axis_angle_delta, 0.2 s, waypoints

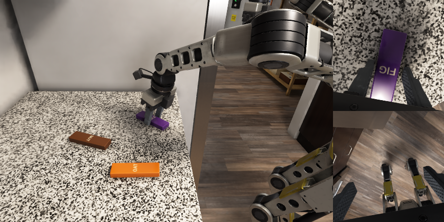R 402 37 241, 0 0 -100, 0 -100 0, 110. L 508 450 18, 26 2 -97, 7 -100 0, 46. Camera 78 877 416, 56 -64 -52, -74 -67 3

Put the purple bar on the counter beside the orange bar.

right position: 0.0 0.0 0.0
left position: -0.1 0.1 0.1; rotation: 0.17 0.54 0.82 0.8; gripper: 1.9
